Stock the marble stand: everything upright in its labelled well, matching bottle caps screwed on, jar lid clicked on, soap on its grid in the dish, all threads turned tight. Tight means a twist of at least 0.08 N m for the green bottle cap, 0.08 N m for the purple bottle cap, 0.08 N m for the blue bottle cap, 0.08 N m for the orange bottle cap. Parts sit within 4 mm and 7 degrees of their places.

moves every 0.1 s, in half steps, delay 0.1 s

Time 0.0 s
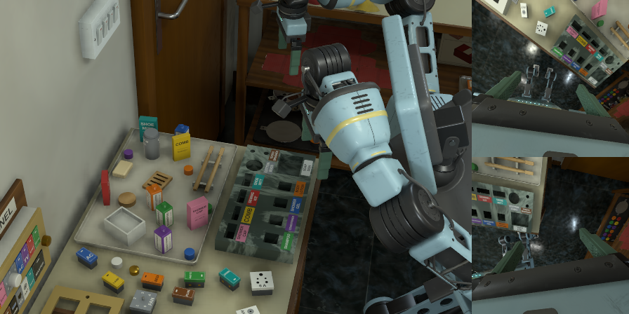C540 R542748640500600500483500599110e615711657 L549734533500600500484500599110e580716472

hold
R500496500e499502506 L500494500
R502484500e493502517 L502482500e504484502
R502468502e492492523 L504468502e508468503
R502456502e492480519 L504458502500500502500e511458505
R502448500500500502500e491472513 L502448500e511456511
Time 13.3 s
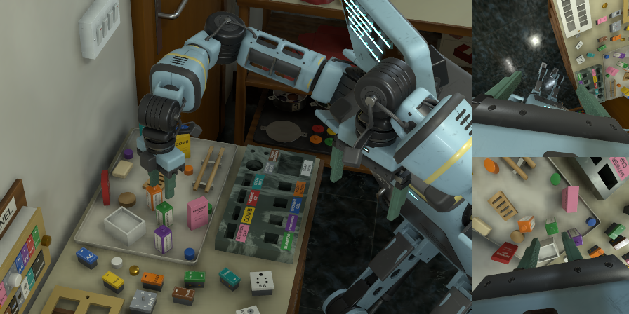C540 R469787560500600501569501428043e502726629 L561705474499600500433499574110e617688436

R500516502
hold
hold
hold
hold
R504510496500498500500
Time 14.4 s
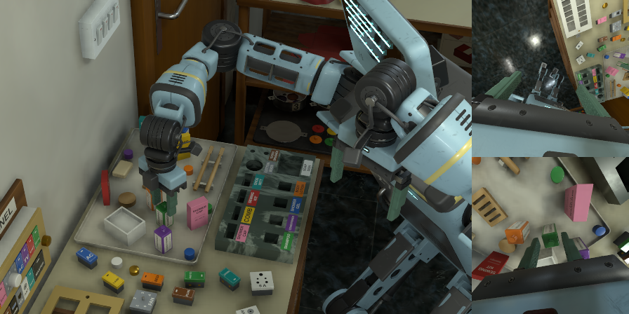C540 R470799559501600500571500429043e501731629 L561705473499600500433499574110e617688436

R500512500
hold
hold
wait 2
R500500500500500500484
hold
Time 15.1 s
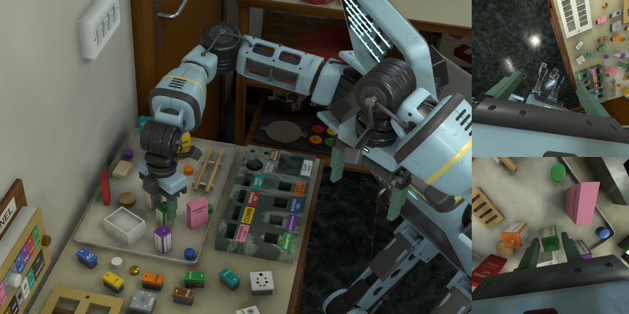C540 R470802559501600501571500429043e500732629 L561705473499600500433499574110e617688436

hold
hold
R500492500500500500495
R500476500
R502450500
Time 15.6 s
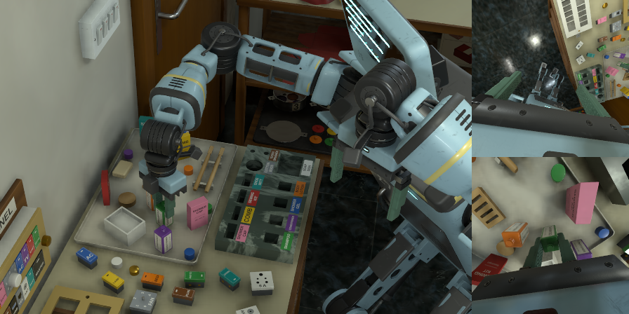C540 R470800559501600501571500429030e500732629 L561705473499600500433499574110e617688436

R502424500e506468501
R508412497500498500500e508462501
R518418494500496500500e508466501
R539442488500490500500
R566470480500482500500
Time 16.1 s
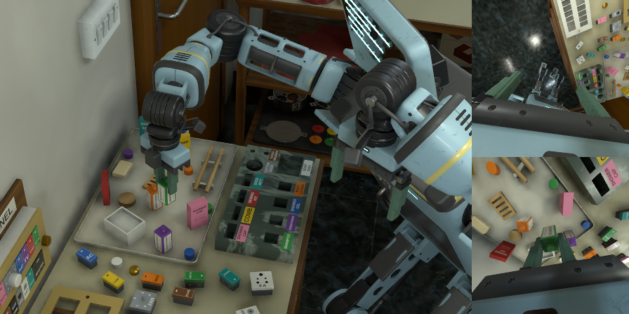C540 R473780558500600500572500431030e502724630 L561705473499600501433499574110e617688436

R590494476502476500500
R606506470502472500500
R614512468500470498500e499488484
R616514467500470498500
R615514465500470500500
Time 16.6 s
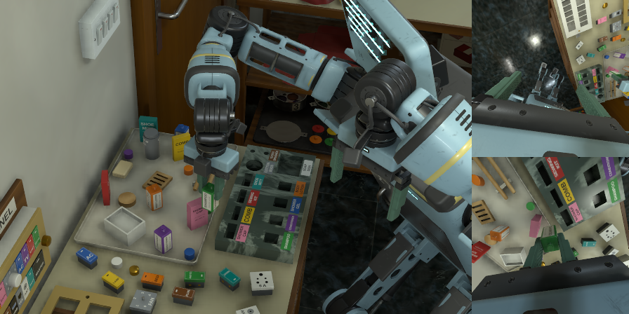C540 R500780551500600501587501451030e503721628 L561706473499600501433499574110e617688436

R615514465500468498500
R608520468500472498500
R594528473500476498500e491490443
R569532482500482498500
R535534489500490500500
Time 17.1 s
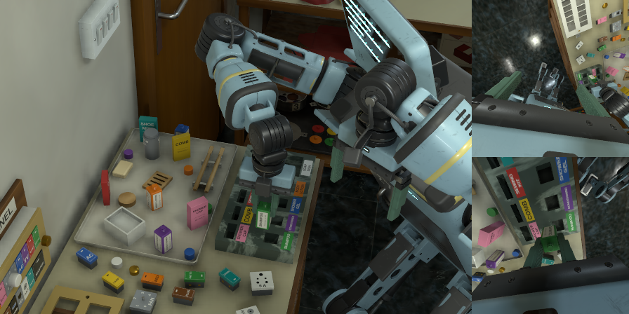C540 R528785543500600501597501475030e500718615 L561705473499600500433499574110e617688436

R512526495
hold
R500502500498500498500
R500500500
R500500500500500500500
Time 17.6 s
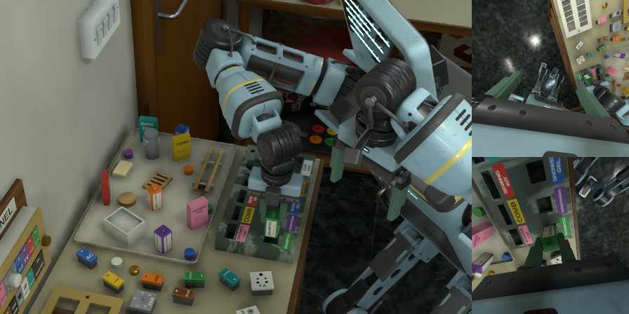C540 R531790542500600501598500478030e499720610 L561705473499600501433499574110e617688436

hold
hold
R500508498
R500514496
R500518496
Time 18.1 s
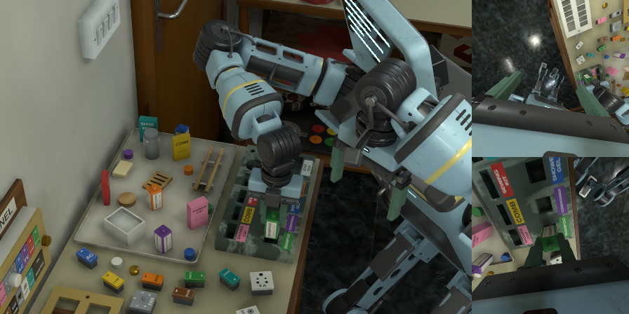C540 R531791542500600501598500478030e499720610 L561705473499600500433499574110e617688436

R500522498
R500528500
R500532500
R500530500
R500522500
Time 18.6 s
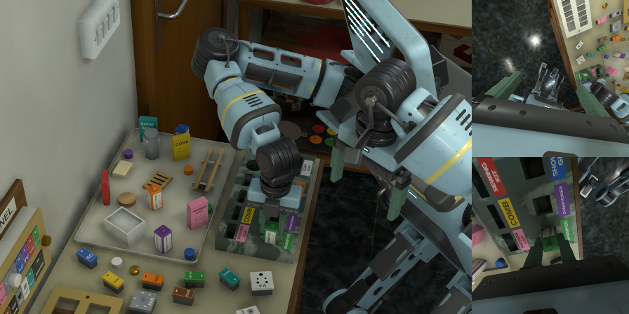C540 R531798541500600501598500478030e498724608 L561705473499600500433499574110e617688436

R500512500e500502496
Re502496496
hold
hold
R500502500500500500510
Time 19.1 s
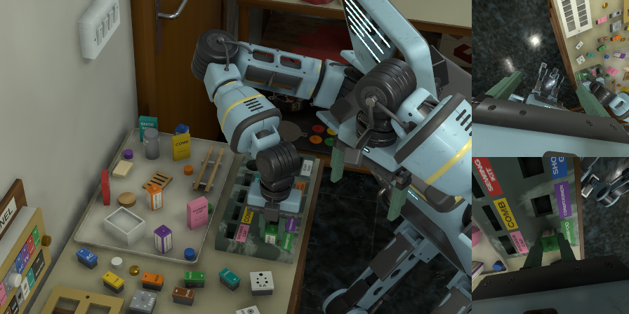C540 R531800541500600501598500478030e498725607 L561705473499600500433499574110e617688436

hold
hold
hold
R500496500
R500482500
R500462500
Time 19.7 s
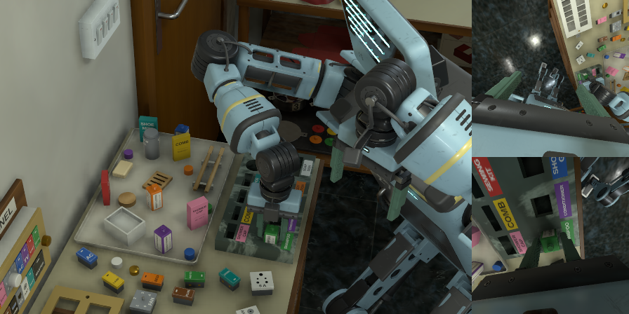C540 R531800542500600501598500478040e497725607 L561705473499600500433499574110e617688436

R496438500
R486424501502504500500
R462434501504510498500e512470521
R436458500508516497500e508482517
R405482499512524497500e501500508
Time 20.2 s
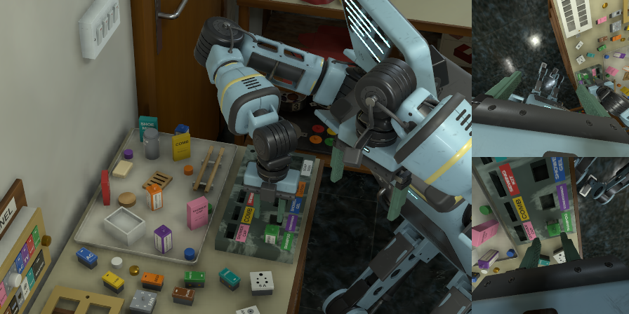C540 R527785542500600502597500475040e500718612 L561705473499600500433499574110e617688436

R385500498514530495500e496512500
R379506499514532495500e495512488
R377508497514532495500
R379506497512532495500
R383510497511532493500
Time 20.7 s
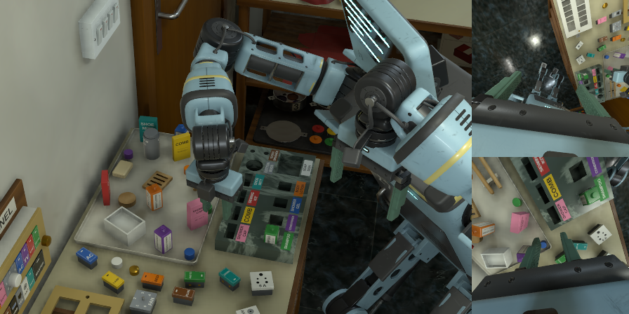C540 R497783541508599513586500449040e499720610 L561705473499600500433499574110e617688436

R393516498511528493500
R411524498510524495500
R444532497506516499500
R474534498502506500500
R492522499
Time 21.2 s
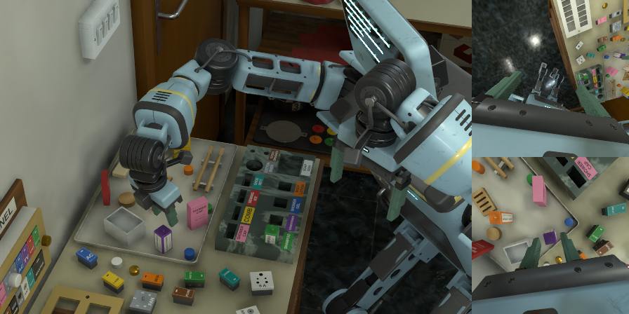C540 R472788540518597519572500430040e497727599 L561705473499600500433499574110e617688436

hold
R500502500500500502500
hold
R500500500
hold
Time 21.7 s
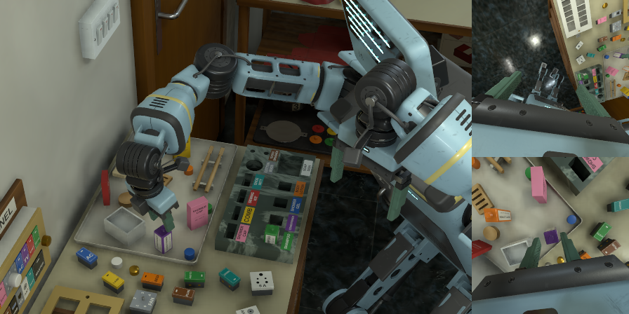C540 R471791540518597519571501430040e497728598 L561705473499600500433499574110e617688436

hold
R500510500500498500503
R502524502
R502536502
R500540500e498514496
R500536500e499506494
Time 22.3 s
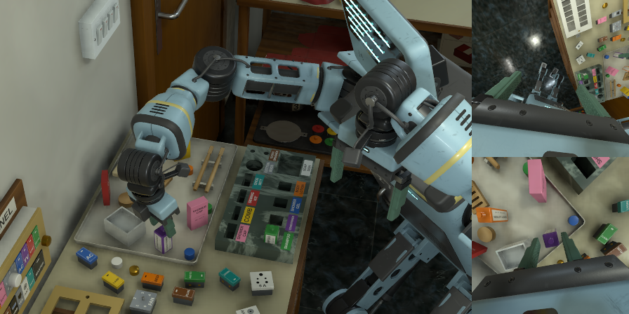C540 R471797541517597519572501430043e496730598 L561705473499600500433499574110e617688436

R500524498e497508494
R500512500
hold
hold
hold
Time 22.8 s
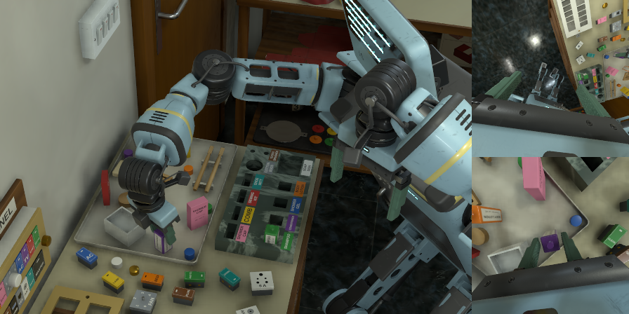C540 R471801541517597519572501430043e496732598 L561705473499600501433499574110e617688436

hold
R500500500500500500484
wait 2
R500500500500500500495
R502492500
R508478501500498500500
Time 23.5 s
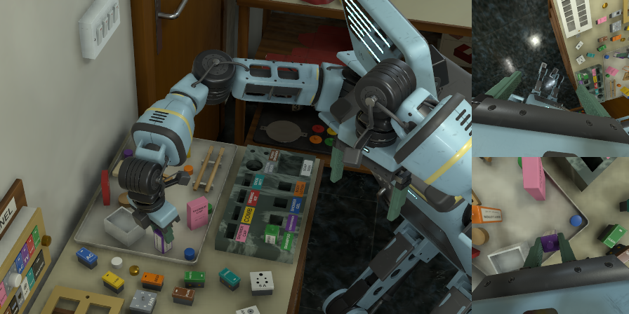C540 R471801541517597519572501430030e496732598 L561705473499600501433499574110e617688436

R531464507500492500500
R562458516500484500500
R588458522500478500500
R609466526500474500500
R617474530500472498500e510472543
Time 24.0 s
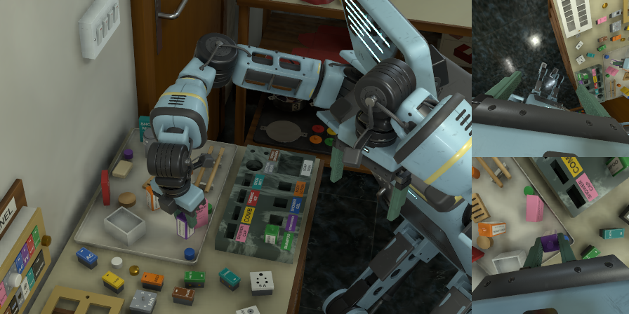C540 R487791544514597521581501441030e497726606 L561705473499600501433499574110e617688436

R619480531502472498500
R621482531502470498500
R621482529500470498500
R615488528500472498500e506480503
R607498526502474498500e505480488
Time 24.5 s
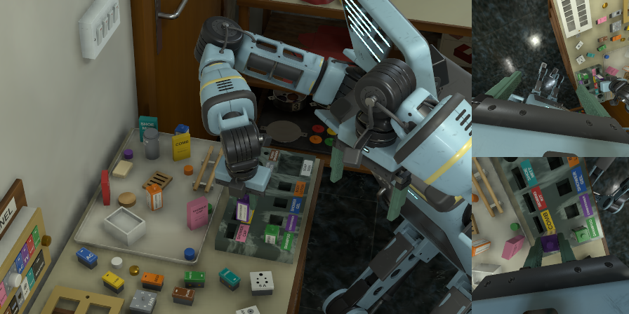C540 R519786553508597524594501466030e499720614 L561705473499600501433499574110e617688436

R582510521502480498500
R549520512500488498500
R522520504
R508510501
R502502500500500500500
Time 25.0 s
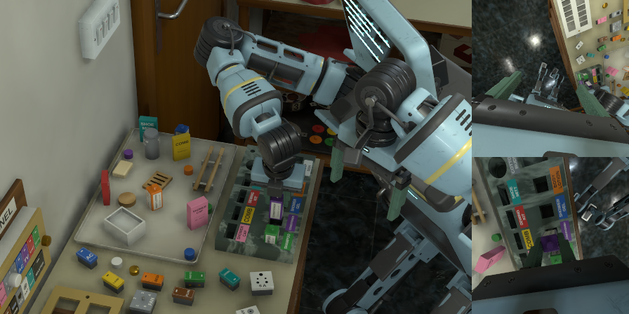C540 R535789557506597525598500478030e500719611 L561705473499600501433499574110e617688436

hold
hold
hold
R500508500
R500516500
R500518500
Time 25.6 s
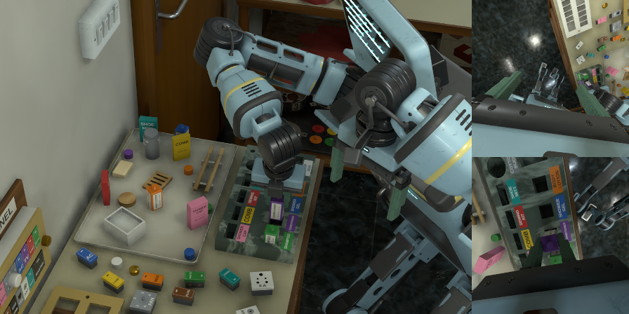C540 R535790557506597525598500478030e499719611 L561705473499600500433499574110e617688436

R500520500
R500528500
R500534498
R500532498
R498524500e498504498
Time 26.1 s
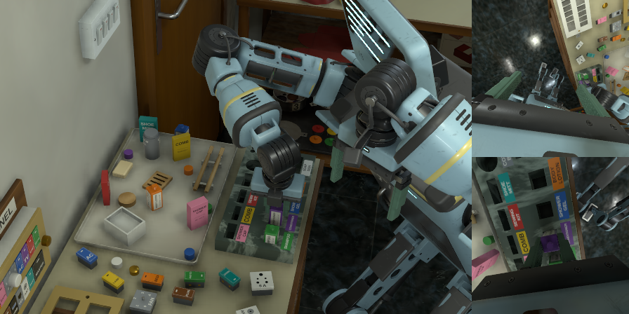C540 R535797557506597525598500478030e498723609 L561705473499600500433499574110e617688436

Re500498500
R500502498
hold
hold
R500500498498500500510
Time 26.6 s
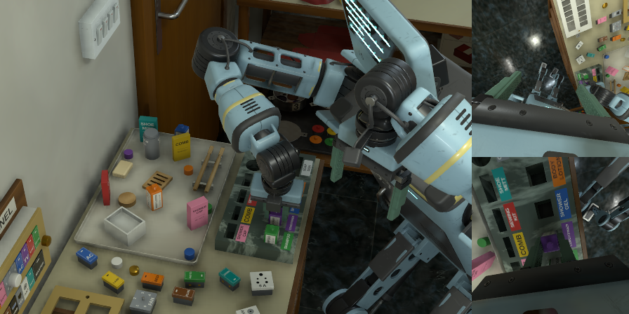C540 R535800557505597525598500478030e498724609 L561705474499600500433499574110e617688436

hold
hold
hold
R500498502
R500484502
R500466500
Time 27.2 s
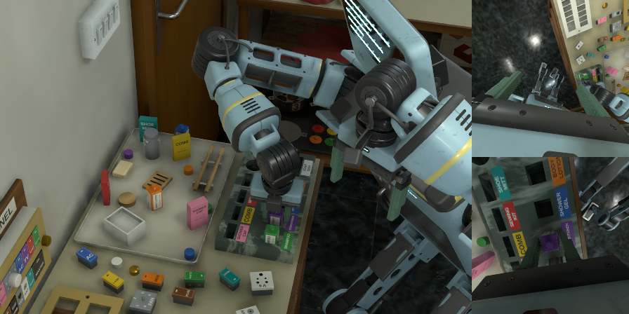C540 R535800557505597524598500478040e498724609 L561705473499600501433499574110e617688436

R498442500
R490424501500504500500
R468432501496516502500
R442454503492530503500
R414480506488542505500e514502567
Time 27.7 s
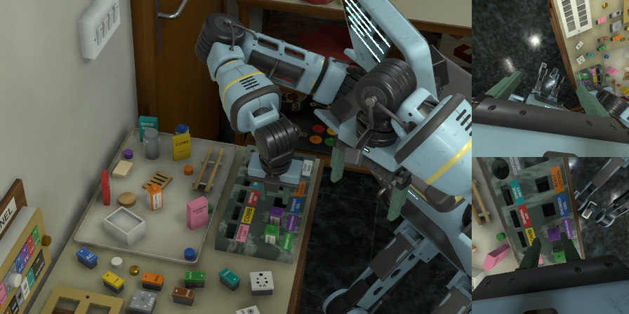C540 R531785557506597523596501473040e500718615 L561705473499600501433499574110e617688436

R392498506485552507500
R382504505485558511500
R380506507485558513500
R392514506489552513500
R410524506491542511500
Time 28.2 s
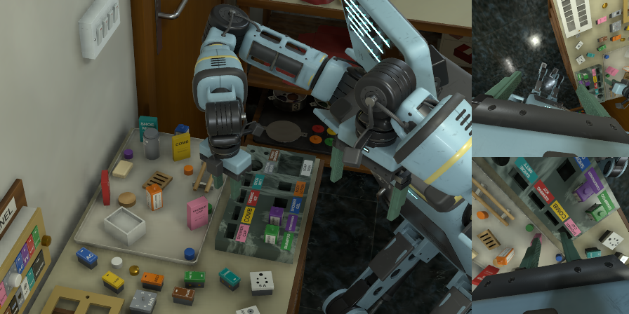C540 R503783558505600506572501430040e504722632 L561705473499600501433499574110e617688436

R442530503495528509500e501510510
R476532500498512504500
R494520499
hold
hold
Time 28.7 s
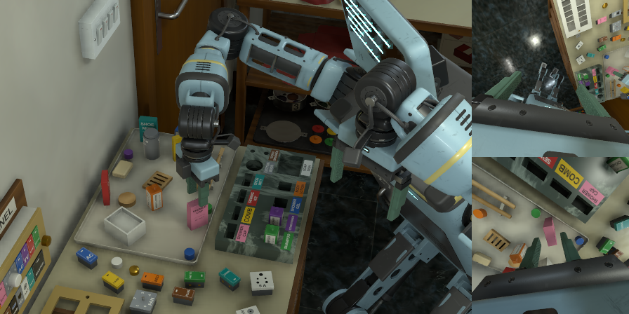C540 R489790559500600501554501416040e504725634 L561705473499600501433499574110e617688436

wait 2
R500508500500502500493
R500518500
R500528500
R500532500
R500528500
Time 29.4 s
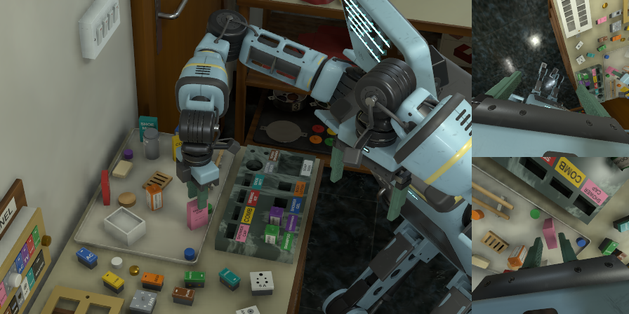C540 R489793559500600501554501416033e503727634 L561705473499600500433499574110e617688436

R500520500
hold
hold
R500500500
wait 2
R500500500500500500485
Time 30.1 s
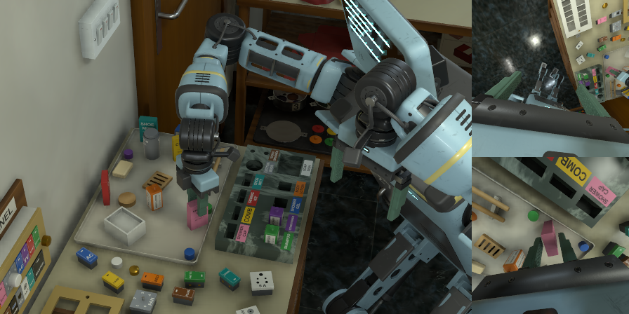C540 R489798559500600501554501416033e503729633 L561705473499600500433499574110e617688436

hold
hold
R500500500500500500496
R500492500500498500500
R502476498
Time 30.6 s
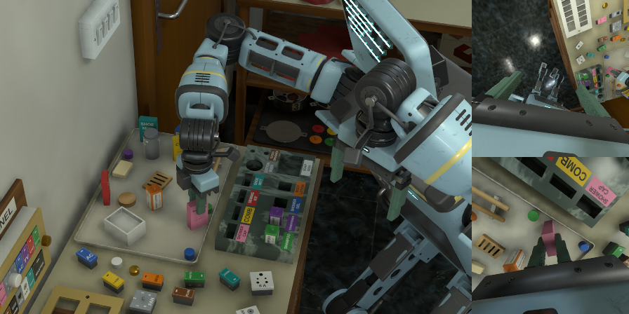C540 R489798559500600501554501416019e503729633 L561705473499600500433499574110e617688436

R509456493500488500500
R525438486500472500500e506468495
R542438472500452500500
R559454463500432500500
R564474458500426500500
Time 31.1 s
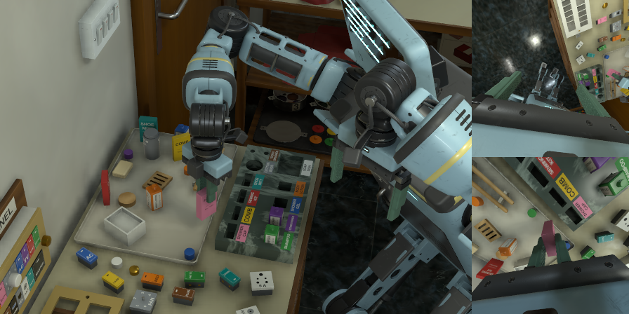C540 R496784555500600501576501435019e503723632 L561705473499600500433499574110e617689436

R559494463500432500500
R546512472500448498500e491496469
R527524484500470498500
R511522493500486500500
R504512498
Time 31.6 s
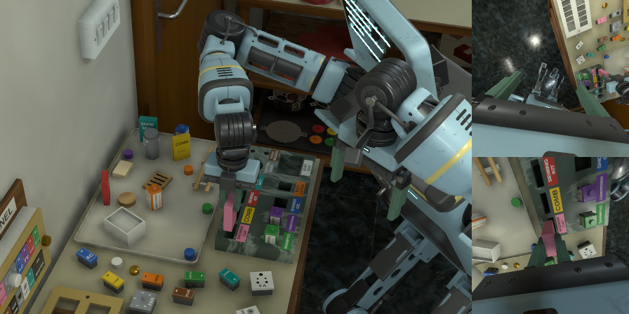C540 R508786547500600501597500477019e501721623 L561705473499600501433499574110e617688436

hold
hold
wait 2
R498506500
R500514500500502498500
R500520500
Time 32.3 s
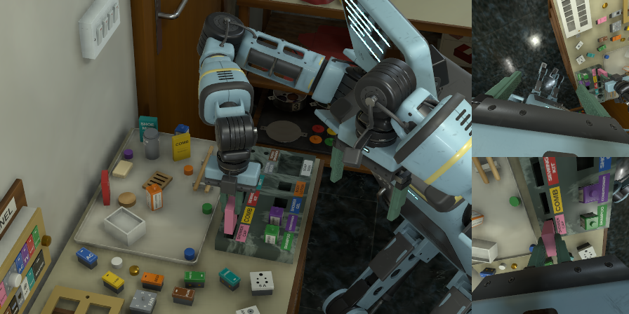C540 R508787547500600501598500478019e501722623 L561705473499600501433499574110e617688436

R500522500
R500528500
R500534500
R500532500
R500522500
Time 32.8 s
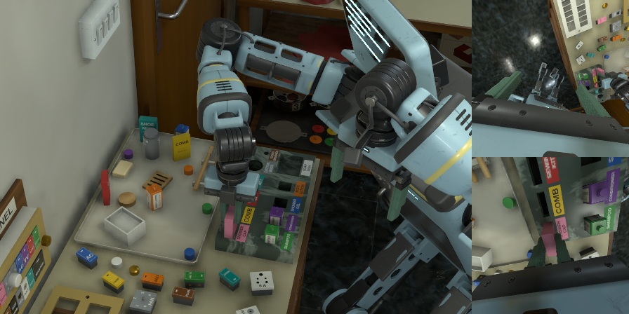C540 R508795547501600501597500477019e500726622 L561705473499600500433499574110e617688436

R500512500
hold
hold
hold
R500502500500500500518
hold
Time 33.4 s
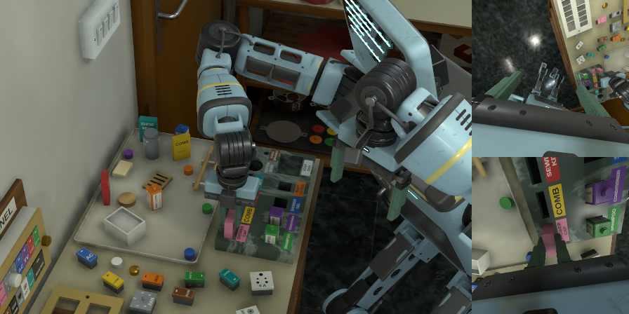C540 R508797547500600501597500477019e499727622 L561705473499600500433499574110e617688436

hold
hold
R500488500
R500472502500498500500
R497458506500490500500e509474509
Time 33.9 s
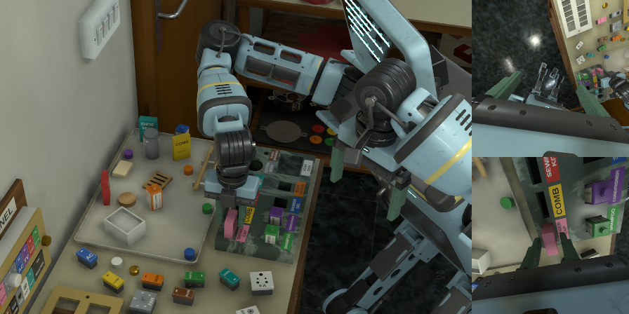C540 R508795547500600501597500478037e499727622 L561705473499600501433499574110e617688436

R491450515500474500500e512476517
R486458525500454500500
R481482536500434500500
R476502542500424500500
R474512543500420500500e512518543
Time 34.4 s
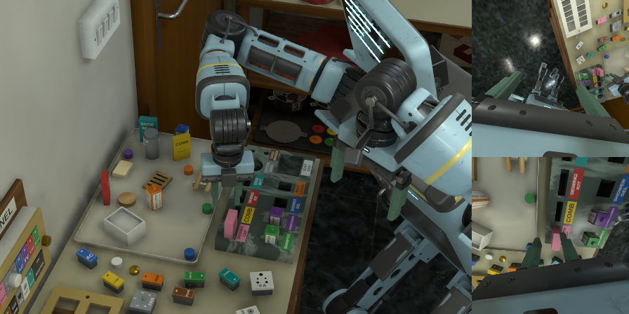C540 R505786553500600501598499519037e502724629 L561705473499600501433499574110e617688436

R476512544500416500500e514518541
R476512544500416500500e516516541
R476516544502418500500
R476518542502420502500
R477532538500428500500
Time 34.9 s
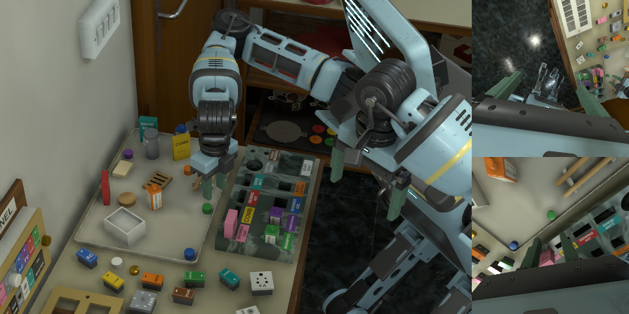C540 R498790565501600501556498582037e506730640 L561705473499600501433499574110e617688436

R483552530500444500500
R490558519502464500500
R495552509502482500500
R498534502
R500514500
